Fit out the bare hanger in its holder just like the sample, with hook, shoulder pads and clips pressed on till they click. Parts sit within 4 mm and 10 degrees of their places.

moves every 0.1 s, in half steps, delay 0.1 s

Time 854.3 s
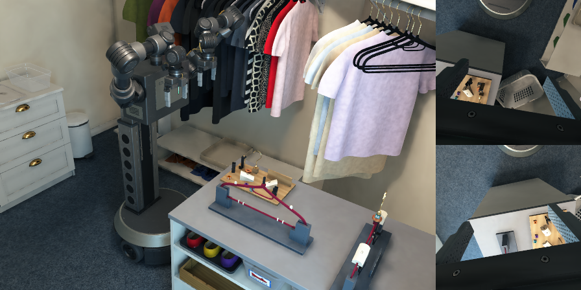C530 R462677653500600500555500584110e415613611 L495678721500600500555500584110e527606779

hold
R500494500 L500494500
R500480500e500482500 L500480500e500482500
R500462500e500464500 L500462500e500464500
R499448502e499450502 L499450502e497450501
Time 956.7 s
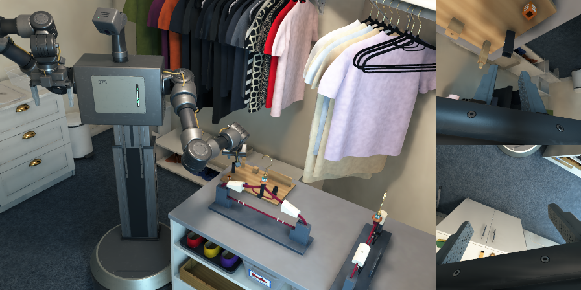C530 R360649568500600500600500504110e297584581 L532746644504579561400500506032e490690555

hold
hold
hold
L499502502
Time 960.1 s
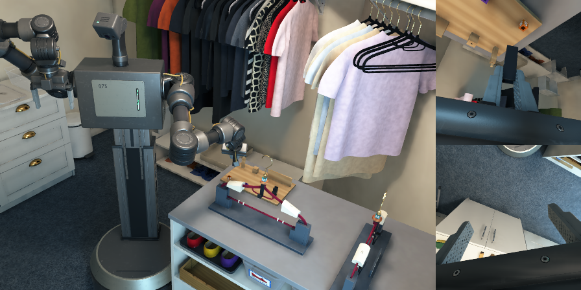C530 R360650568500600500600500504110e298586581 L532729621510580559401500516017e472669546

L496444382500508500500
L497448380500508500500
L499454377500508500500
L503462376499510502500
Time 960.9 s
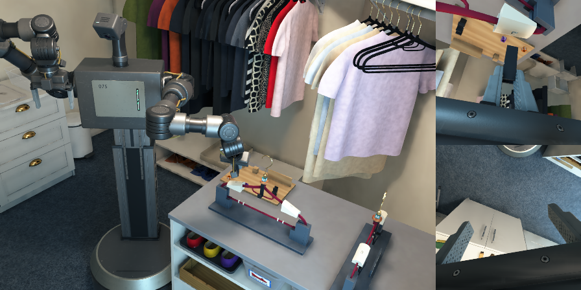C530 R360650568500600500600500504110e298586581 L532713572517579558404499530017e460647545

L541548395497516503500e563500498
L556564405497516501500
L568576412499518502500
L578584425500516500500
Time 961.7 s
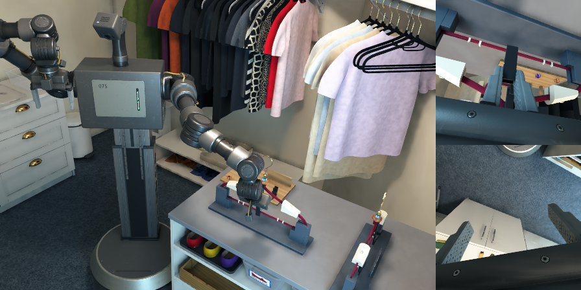C530 R360650568500600500600500504110e298586581 L557739539530579554413499550017e501661550

L581564499498512499500
L562546517498510499500
L542528523
L519512517500504500500
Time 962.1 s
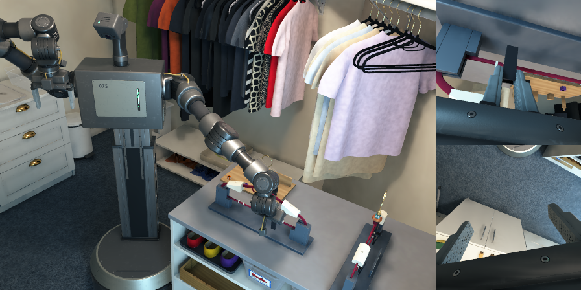C530 R360650568500600500600500504110e298586581 L572750539535579551417500556017e514670557

hold
L501502503
hold
hold
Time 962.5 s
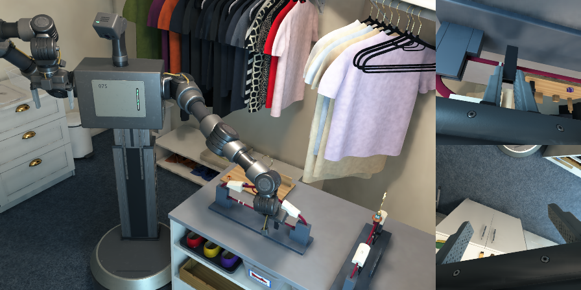C530 R360650568500600500600500504110e298586581 L573751540535579551418500557017e514670557

L501500503
L504498506
L507498510
L507500510
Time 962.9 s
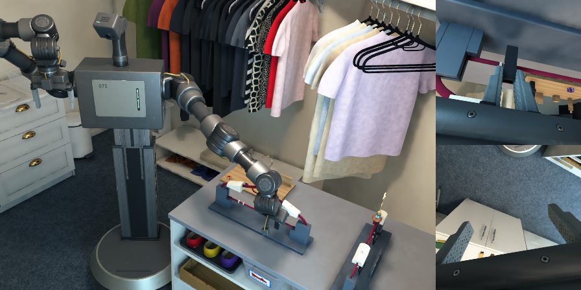C530 R360650568500600500600500504110e298586581 L574751541535579551418500557017e514670557

L507500510
L508500510
L508500510
L507502510
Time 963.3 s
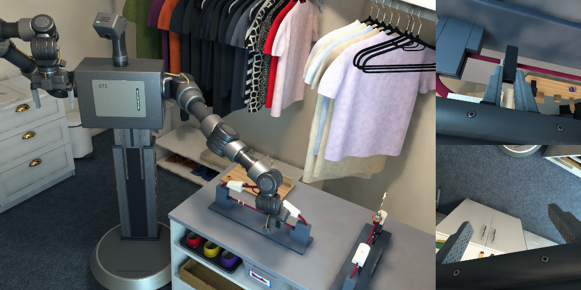C530 R360650568500600500600500504110e298586581 L575751543535579551418500557017e514670557

L506506507
L504510506
L502510505
L501512503
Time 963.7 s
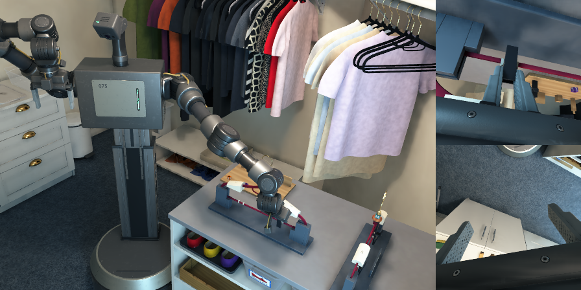C530 R360650568500600500600500504110e298586581 L576752544535579551418500557017e515671558

L502512501
L500512500
L500512500
L500512500
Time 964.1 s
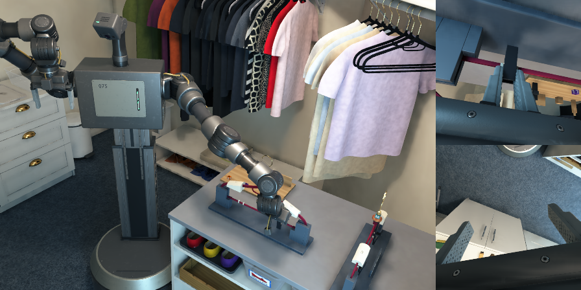C530 R360650568500600500600500504110e298586581 L577754545535578551418500557017e516673559

L500514500
L500520500
L500524500
L500530500
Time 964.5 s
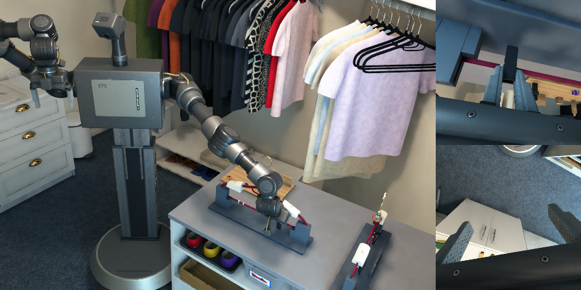C530 R359650568501600500600499504110e298586581 L577755545536577552418500557017e517674559

L502534501
L502538501
L502542501
L503508497499500502500
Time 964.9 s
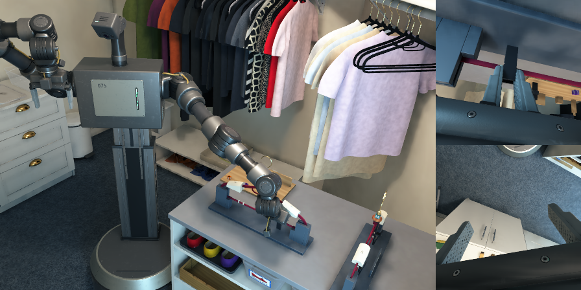C530 R358650569501600500600499504110e298586581 L576755545537577552418501557017e518675560

L503508499498500504500
hold
L503508499
hold
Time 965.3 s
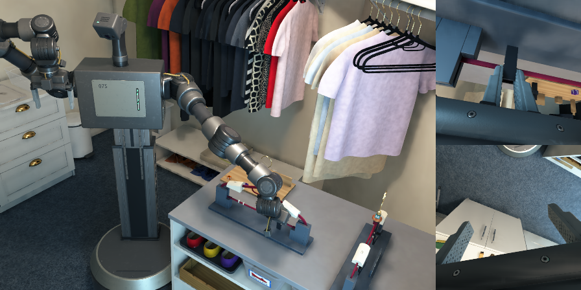C530 R359650568500600500600500504110e298586581 L577755545536577552418500557017e516674559

hold
L502504501497502503500
L500500500
L500498500
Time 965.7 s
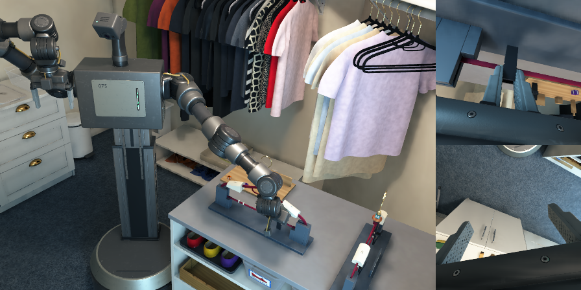C530 R359650568500600500600500504110e298586581 L577755545535578551418500557017e516673559

L500494500
hold
hold
L500498500
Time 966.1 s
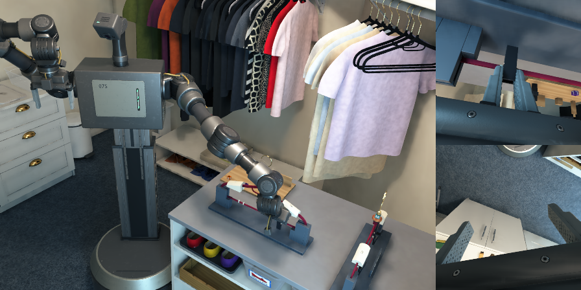C530 R360650568500600500600500504110e298586581 L577754545535579551418500557017e515673558

hold
hold
L500502500
L500504500502502501515
hold
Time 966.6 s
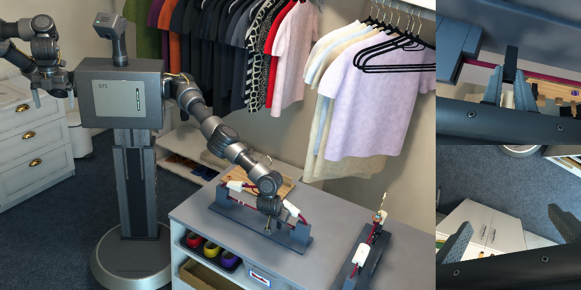C530 R360650568500600500600500504110e298586581 L577754545536578551418500557017e515673558

L500504500
hold
hold
hold
L492492490
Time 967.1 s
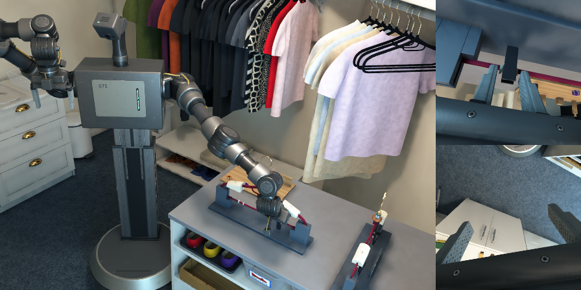C530 R360650568500600500600500504110e298586581 L577755545536578551418500558032e515673559

L485482476497500501500
L474470460494500504500
L471462456490498507500
L476448461486498511500
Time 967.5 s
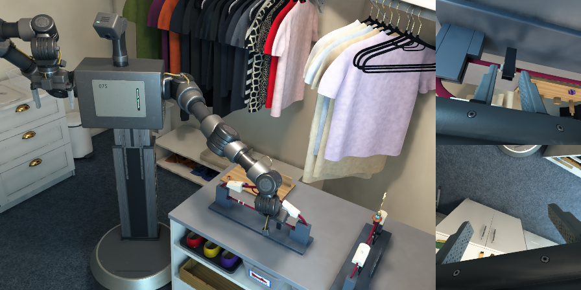C530 R360650568500600500600500504110e298586581 L572750538534581548418500557032e514669557

L488434473482498516500
L504416491478498521500
L520406509474498523500
L533412530472498523500e514412508
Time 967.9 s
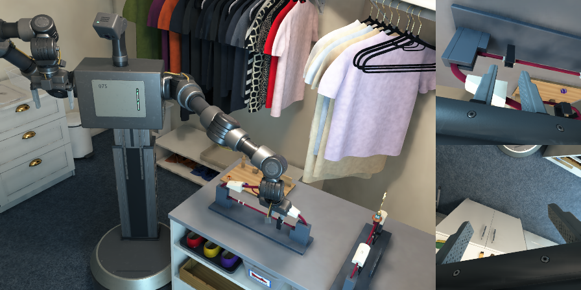C530 R360650568500600500600500504110e298586581 L573734535522591536418498557032e515654556

L540430547472498523500e525422518
L545454564472498523500e536432527
L553478581470498522500e554450542
L556500595469498519500e566466552
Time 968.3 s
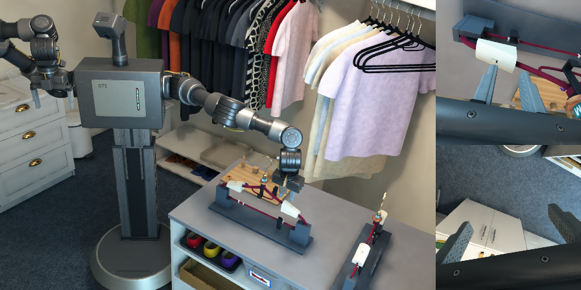C530 R359650568500600500600500504110e298586581 L581724547507598517417496556032e522640561

L555518606469498519500e580476567
L542530611469498519500
L528538613469498519500e580494580
L511544617469498519500e576500585
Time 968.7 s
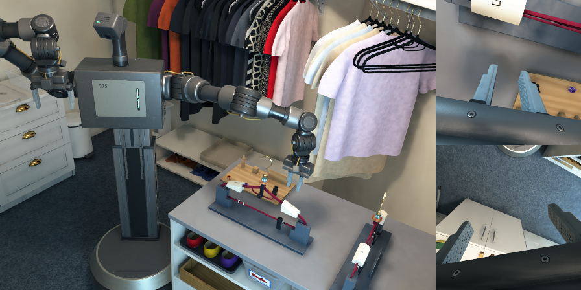C530 R360650568500600500600500504110e298586581 L591729568494600496417497556032e538637575

L496546617470498517500e575498596
L483548615470498517500e569506599
L473550613471498515500e569512610
L472546601474498514500e562514616
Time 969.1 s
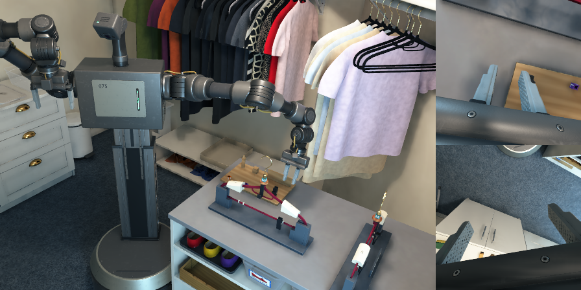C530 R360650568500600500600500504110e298586581 L588739592482595475417499555032e552638595

L473540589476500513500e552520613
L479530565481500513500e538522596
L485520544484500510500e526524573
L493508521e512510541
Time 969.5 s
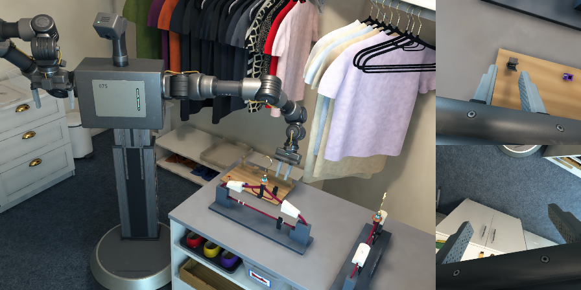C530 R360650568500600500600500504110e298586581 L584745606474589462416499555032e560642614

L497502507
hold
hold
hold
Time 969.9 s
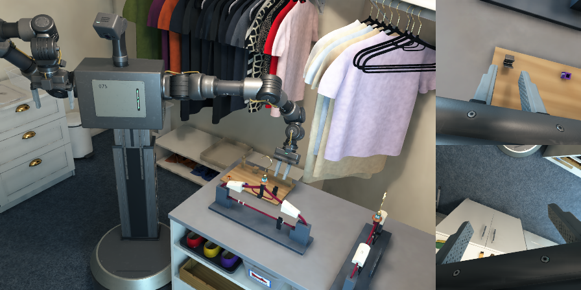C530 R360650568500600500600500504110e298586581 L584746606474588461416499555032e561642616

L497510497
L491522491
L487538485
L484546482500502500500
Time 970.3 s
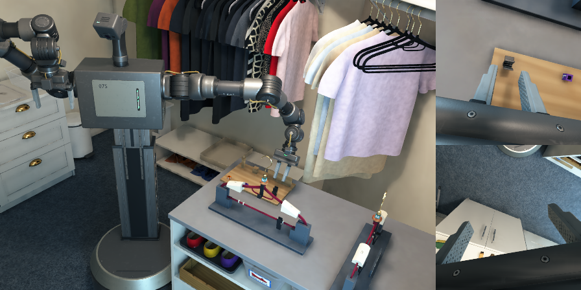C530 R360650568500600500600500504110e298586581 L582750605473588461416499555032e561644615

L488546483
L491540487
L493530490
L494522493
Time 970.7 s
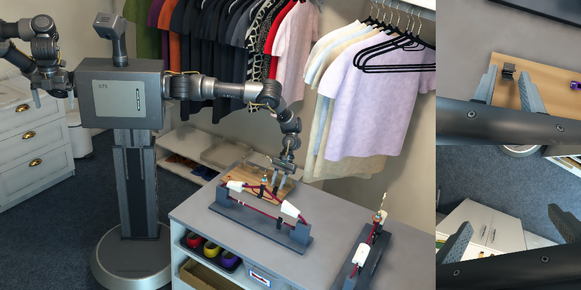C530 R360650568500600500600500504110e298586581 L580758602473588461417499556032e562648616

L495512496
hold
L500500500
L500500500500500500468
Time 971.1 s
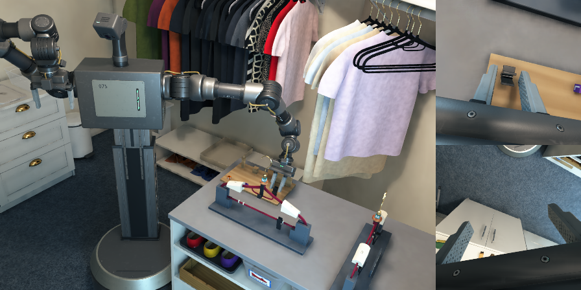C530 R360650568500600500600500504110e298586581 L580760602473588461417499556032e562649616

L500500500
hold
hold
hold
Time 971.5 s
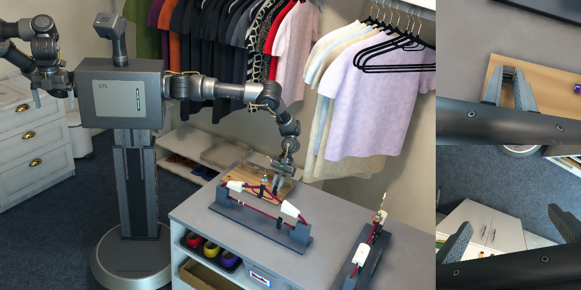C530 R360650568500600500600500504110e298586581 L580760602473588461417499556017e562649617

hold
L500488500500498500500
L500476500504494502500
L500474500512480503500
L496476500519466506500
L491472500525456509500
